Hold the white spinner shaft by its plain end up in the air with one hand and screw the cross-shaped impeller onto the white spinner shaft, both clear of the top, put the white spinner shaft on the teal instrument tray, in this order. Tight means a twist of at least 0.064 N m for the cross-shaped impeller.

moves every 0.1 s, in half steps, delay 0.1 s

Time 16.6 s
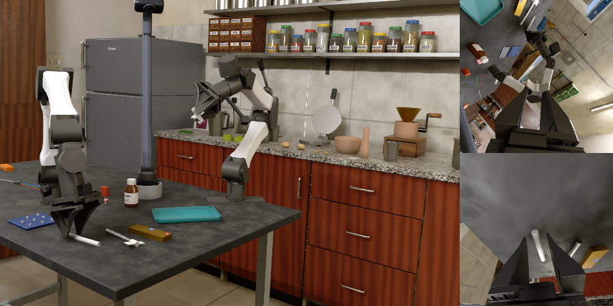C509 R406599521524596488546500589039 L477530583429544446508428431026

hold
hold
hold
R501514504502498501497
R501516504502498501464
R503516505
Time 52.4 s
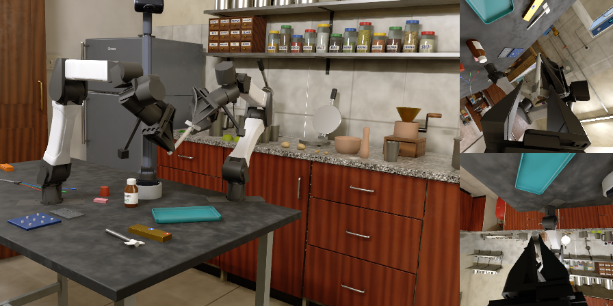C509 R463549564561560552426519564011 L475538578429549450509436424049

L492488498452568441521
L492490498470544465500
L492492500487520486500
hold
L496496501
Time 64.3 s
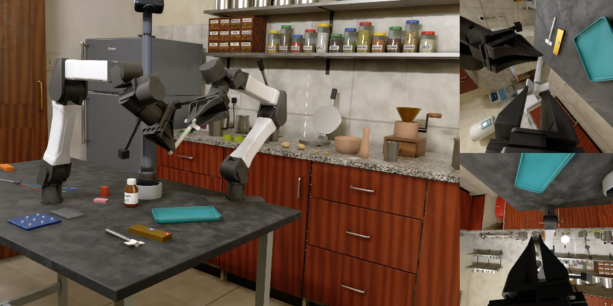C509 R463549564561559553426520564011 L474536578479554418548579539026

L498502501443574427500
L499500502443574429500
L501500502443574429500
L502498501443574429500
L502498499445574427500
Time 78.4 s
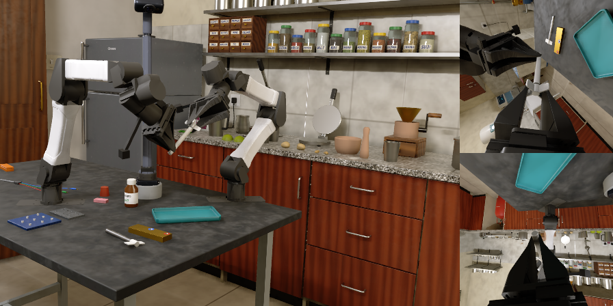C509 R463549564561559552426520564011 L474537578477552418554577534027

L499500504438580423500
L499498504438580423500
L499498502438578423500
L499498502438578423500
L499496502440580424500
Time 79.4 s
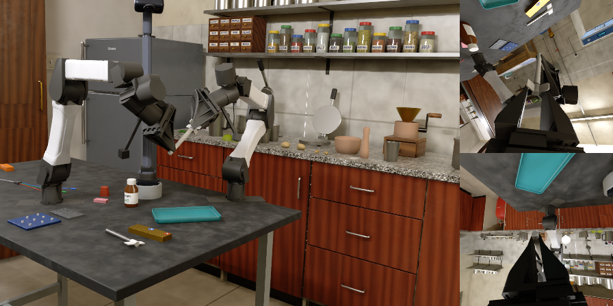C509 R463549564561559552426519565011 L474538578429544445527445421027

L492488500447574434500
L492490498454568442540
L492490498470544465540
L492492500487520486540
L493494502498506499520
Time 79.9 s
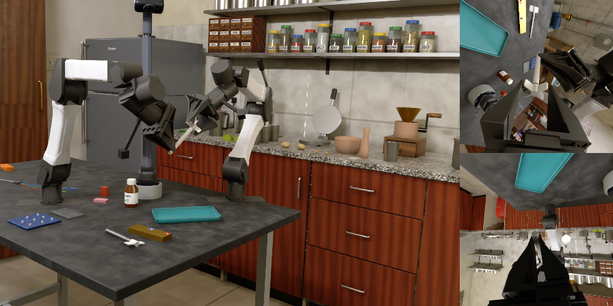C509 R463549564561559553426519565011 L474538578432562461459424449061

hold
L496494501
hold
hold
hold
L497496503516478525500
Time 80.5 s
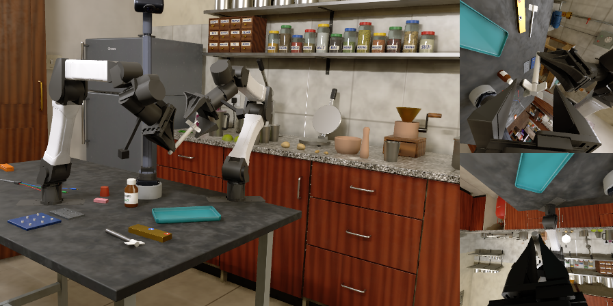C509 R463549564561559553426519565011 L474537578432562462459424449070

L499496504533452553500
L499502504548434569500
L501504502556426575500
L502502501558424576500
L500502500558424576500
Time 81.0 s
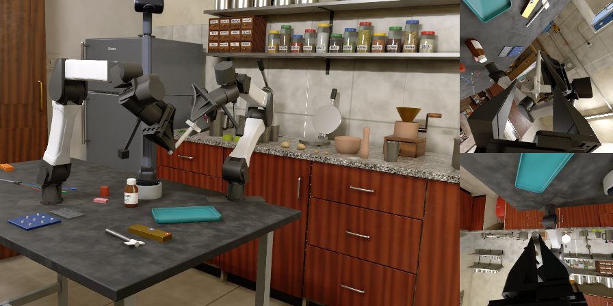C509 R463549564561559553426519565011 L474537578428543446524443422070

L499504502558422578500
L502504501558422578500
L504500499558422578500
L504492499556422577500
L501496496558420576500
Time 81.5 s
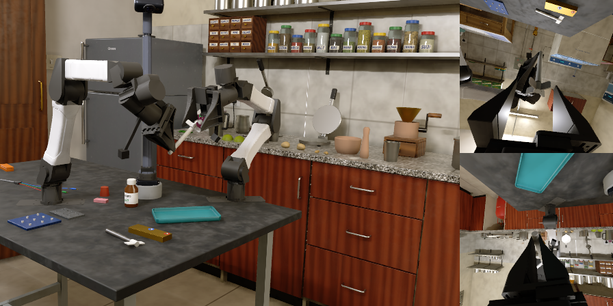C509 R463549564561559553426519565011 L474536579447533422585518450070

L502500494561420574500
L500498492560420576500
L502496494558422576494
L501496496555426573500
L501496498549434563460
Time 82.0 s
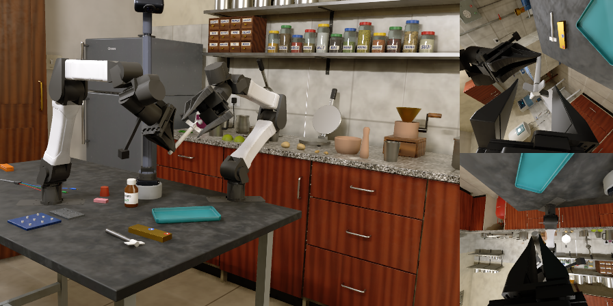C509 R463549564561559553426519565011 L474537578476550417560575528064

L500496500531458539460
L500496500512482516469
hold
hold
L496496499501500502500
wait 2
L495496503482526481500
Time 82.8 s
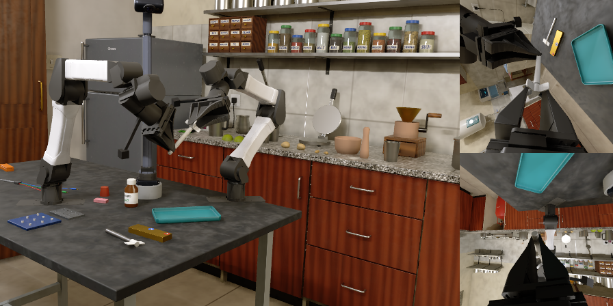C509 R463549564561559553426519565011 L475537577484560422532579553026

L497496503462550457500
L495500503447570436500
L495502503443576427500
L497500503442580424500
L497500503440580424500
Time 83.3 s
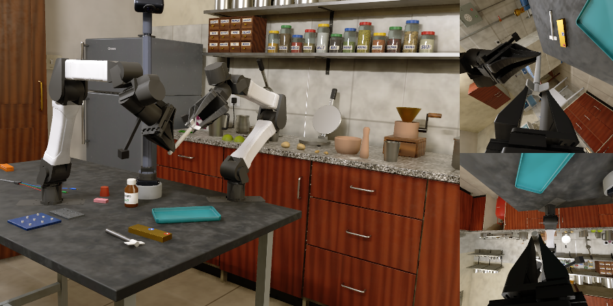C509 R463549564561559553426519565011 L474537577470544415574567509026

L497500503438580423500
L497500503438580423500
L497500503440580422500
L499498504442580422500
L499494504442582424500
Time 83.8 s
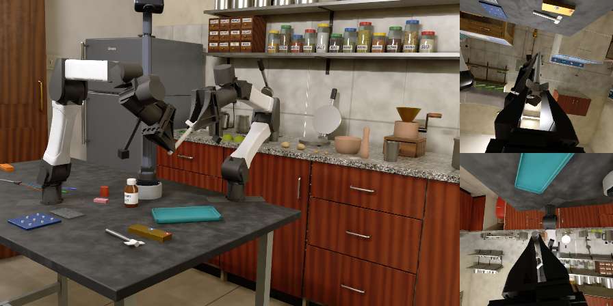C509 R463549564561559553426519565011 L474538578441535427577497437026

L499492502442582424500
L498490501441580426500
L496490501443578429500
L496490501446574432500
L496490499454564442540
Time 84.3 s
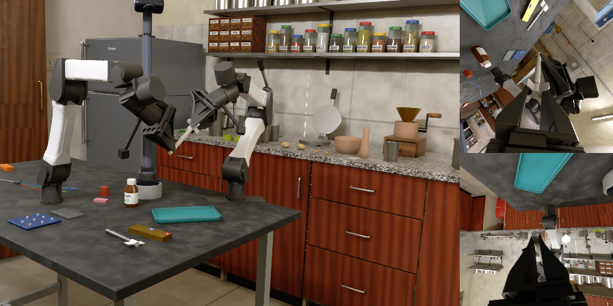C509 R463549564561559553426519565011 L474538578428551453499431427026

L494492498470540465540
L494492498487518486540
L494492498497506497540
L494492498500504500540
L494494498499504502540
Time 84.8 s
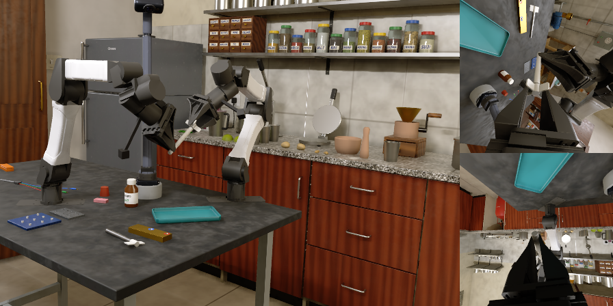C509 R463549564561559553426519565011 L474538578432563462459424449031

hold
hold
hold
hold
L498496501514478525500
L498496501531454548500
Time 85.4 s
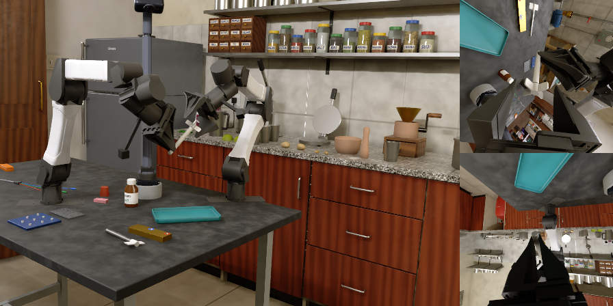C509 R463549564561559553426519565011 L474537578431562462461424448071

L498502499545438564500
L499504502550432569500
L502504501553428572500
L504504499555426573500
L502502499555428571500
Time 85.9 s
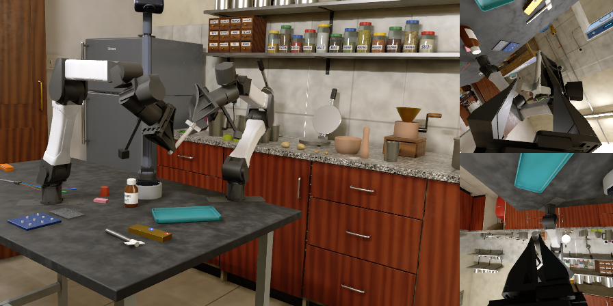C509 R463549564561559553426519565011 L474537579429540442537451421071

L500502500553428572500
L501500498553428572500
L501504496555426573500
L503498497555426571500
L501498496556426569500
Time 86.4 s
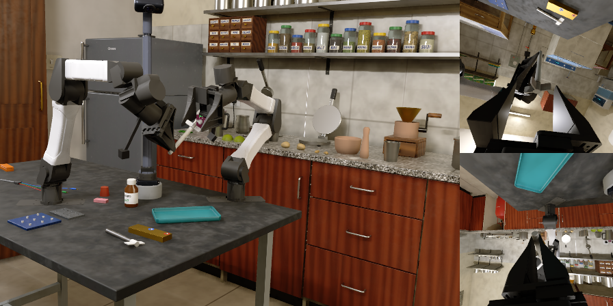C509 R463549564561559553426519565011 L474537578450534420586525456071

L501498496558426569500
L501494496553428570494
L503494497550430567500
L502494499543440557460
L502496499527462536460
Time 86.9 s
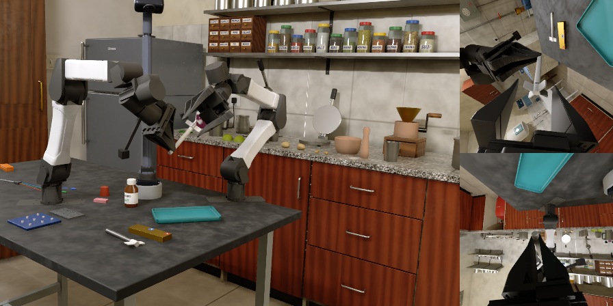C509 R463549564561559553426519565011 L474537577476550417560575527053

L502496501514482516468
hold
L498496499
hold
hold
L498498501482522481500
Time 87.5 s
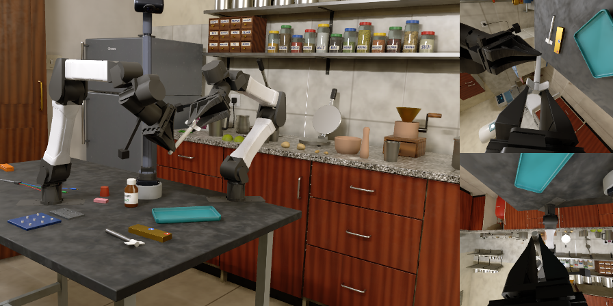C509 R463549564561559553426519565011 L475537578480555419548578541025

L498498501463546459500
L497502503450566439500
L497504503446572432500
L497502503443574429500
L498500501441574426500
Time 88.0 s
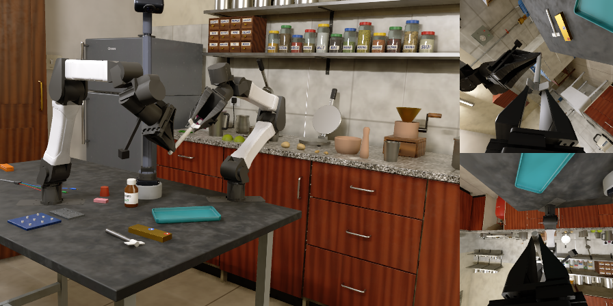C509 R463549564561559553426519564011 L474537578463539416583554489025

L496496499443574427500
L495492497441576426500
L496492499442574431500
L498494501444574431500
L498492501445576429500
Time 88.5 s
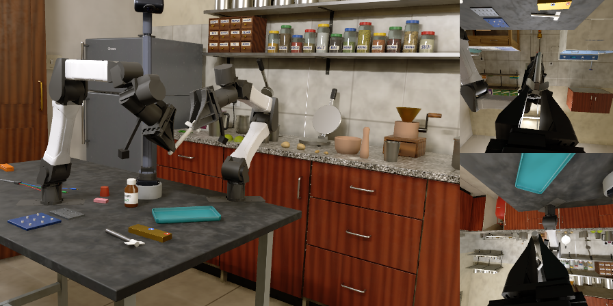C509 R463549564561559552426519564011 L474538578437536431567482428025

L498490501445576429500
L496490501444576431500
L494490500445576433500
L494490498451570437500
L494490498455562444540
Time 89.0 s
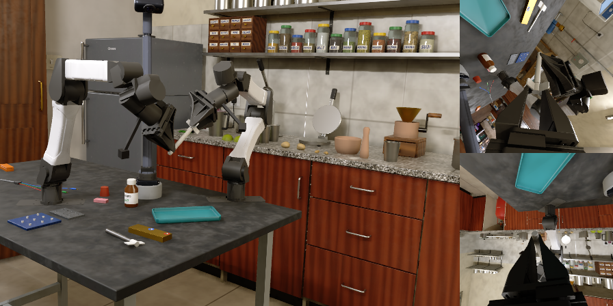C509 R463549564561559552426519564011 L474538578429554456488428431025

L494490498472540467540
L494492498487518486540
L494492498497506497517
L496494501
hold
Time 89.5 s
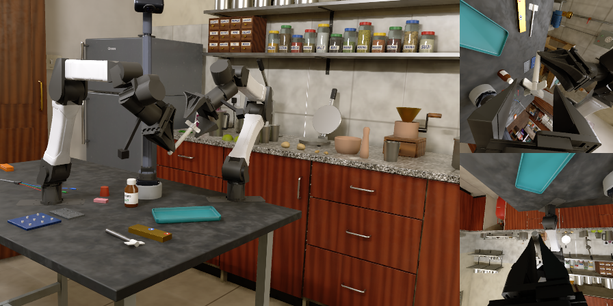C509 R463549564561559552426519565011 L474537578431562462459424449070

hold
hold
L499496502516476525500
L499496502533450553500
L498504501550434569500
L501506502555428573500
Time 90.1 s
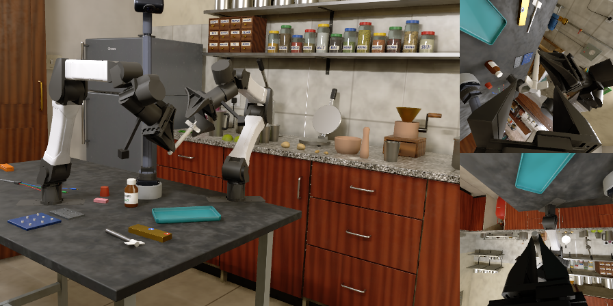C509 R463549564561559552426519565011 L473536578427552455489427433070

L502504501556424575500
L504502499556422575500
L502504499560422578500
L503504497558422576500
L503502497558420576500
